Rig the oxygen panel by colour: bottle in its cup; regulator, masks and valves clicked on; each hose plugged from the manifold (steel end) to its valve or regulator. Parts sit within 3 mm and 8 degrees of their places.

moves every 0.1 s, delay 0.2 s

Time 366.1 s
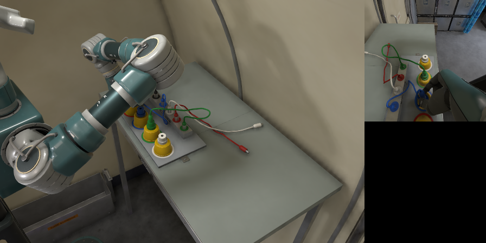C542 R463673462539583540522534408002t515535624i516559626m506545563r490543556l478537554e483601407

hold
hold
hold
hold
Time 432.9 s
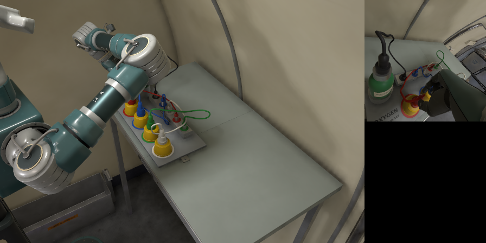C542 R453672480504599511592500462006t515532625i515563626m506543574r490541566l478539560e475608421

R499501500t500505500i501494500
R499501499t500502500i501494500
R499502497t500506498i500495498
R498505496t500512497i501490497m500500498r500500499l501500498
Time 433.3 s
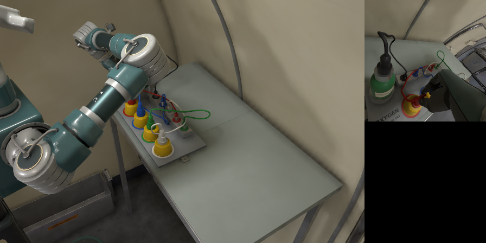C542 R453672481504599511593500462000t515538625i516557626m506543574r490541566l478539560e475608421

R498507497m500500497r500500497l501500497
R498507498i502490497
Rm500500497r500500497
Rt501510497m500500497l500501498
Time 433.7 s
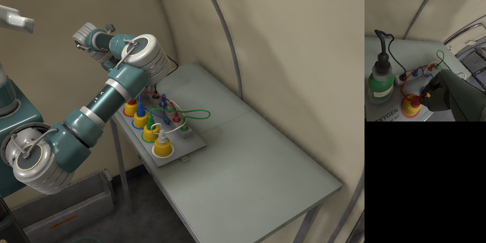C542 R453672480505599511592500462000t515540625i516557626m506544573r490541565l479539558e475608421

hold
hold
R497506499
R495506499
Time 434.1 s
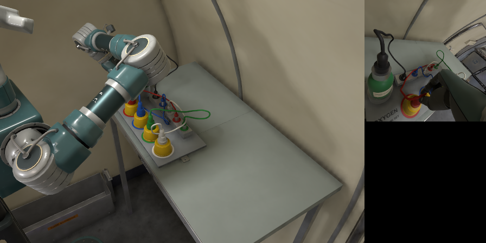C542 R453672480505599512592500462000t516540625i516557627m506544569r490541562l479540556e475608421

R495509499
R496512500e503513504
R497515500e505518504
R498517500e506520504
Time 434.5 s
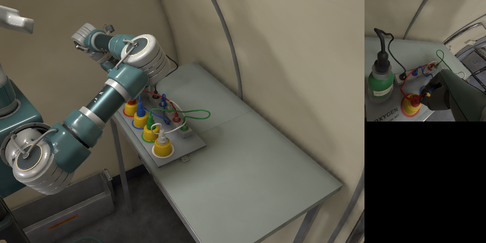C542 R453672480505599512592500462000t516540625i517557627m506544569r490541562l479540556e475608421

R498519500
R498518499
R498519499
R498518500
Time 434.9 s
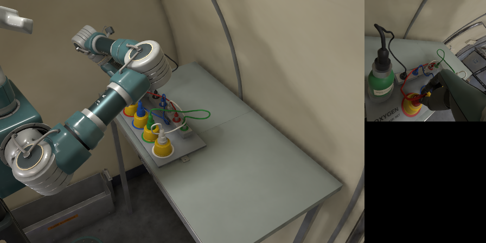C542 R452674480505599512592500462000t516540625i517557627m506544569r490541562l479540556e477613422

R498512500
R499506500
R499501500
R499497500
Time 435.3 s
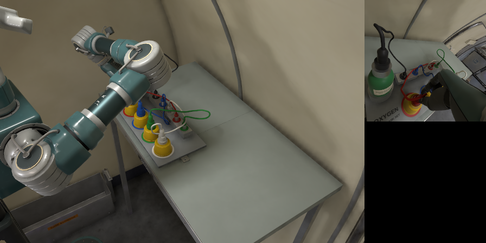C542 R452674480505599512592500462000t516539625i517557627m506544569r490541562l479540556e477613422

R498497499
hold
R498498499r500501499
hold
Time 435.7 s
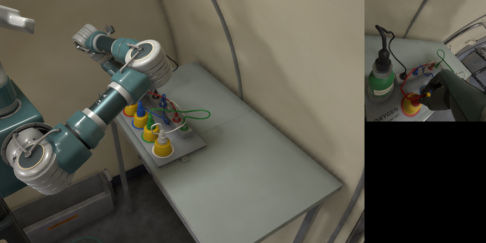C542 R452673480504599511592500462000t515539625i517557626m506543569r490541562l479540556e477612422

hold
hold
R499498499
R498497499
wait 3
R499498499t500507497i500492497
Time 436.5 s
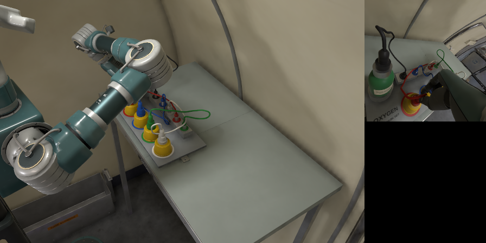C542 R452673480504599511592500462000t515540625i517557627m506543569r490541561l479540555e476612422

Rt500494499i499504499m500500502r500500502l500500502
Rt500480500i499518500m500500505r500498503l500499503
R498496499t500475499i499522499m500500505r500499505
R499488499i499519500m500500502r500499503l500499502
R499477498m500500501l500500502
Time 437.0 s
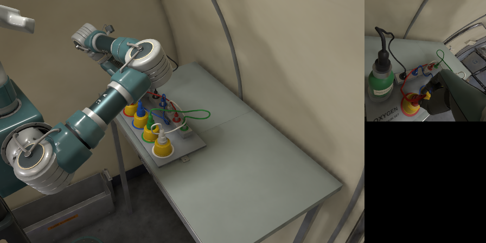C542 R452672480504599511593500462010t515530625i515565626m506543572r490540563l479539558e476612421

R499462497e494474491
R498452497t500499500e488462487
R499446497e481452482
R500447494499499500500e478449477
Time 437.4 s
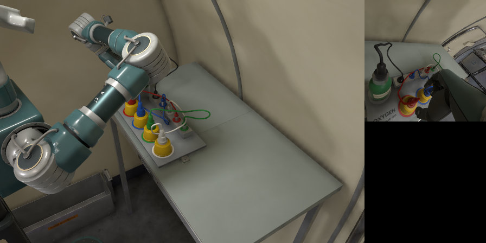C542 R452661479504599511593500462032t515514624i515579626m506543574r490540566l478539560e476607419

R503454486498496500500e482452470
R505464478497491500500e490459464
R508477472496486500500e497468459
R509487470496483500500e501474457
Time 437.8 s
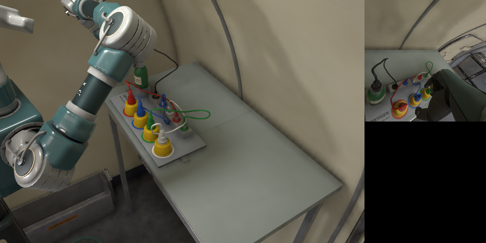C542 R453641475503599510594500466032t515514624i515579626m506543574r490540566l478539560e468587410

R509494469496481500500e510485459
R508496469495481500500e517494462
R507497472495483500500
R506497476496486500500
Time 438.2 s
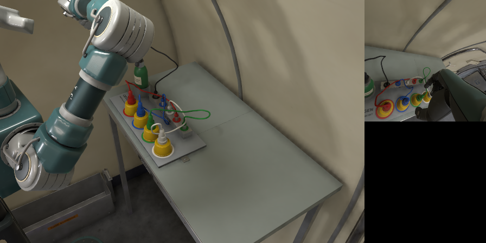C542 R456636463501600506599499489032t515514624i515579626m506543574r490540566l478539560e468576393

R503497482497489500500
R501498487498492500500
R500500493
R499500498
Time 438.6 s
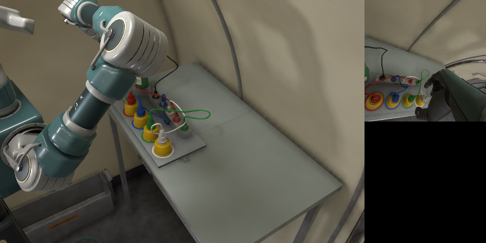C542 R459635454500600501600500508032t515514624i515579626m506543574r490540566l478539560e475576382

hold
hold
hold
hold
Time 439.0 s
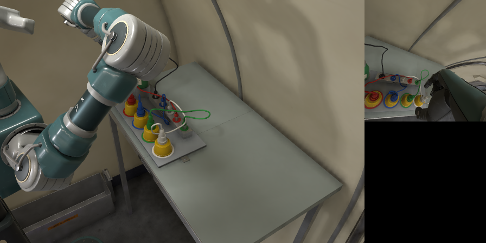C542 R459635453500600500599500510032t515514624i515579626m506543574r490540566l478539560e476577379

hold
hold
R499501501
hold
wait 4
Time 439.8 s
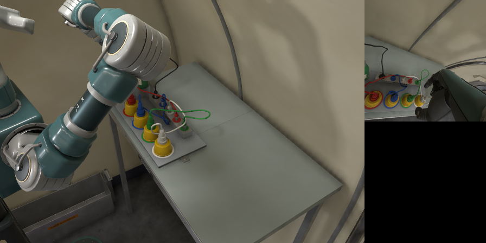C542 R459635453500600500600500510032t515514624i515579626m506543574r490540566l478539560e476577380

hold
hold
hold
hold
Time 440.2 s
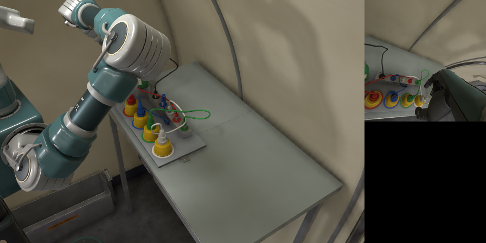C542 R459635453500600500600500510032t515514624i515579626m506543574r490540566l478539560e476577380

hold
hold
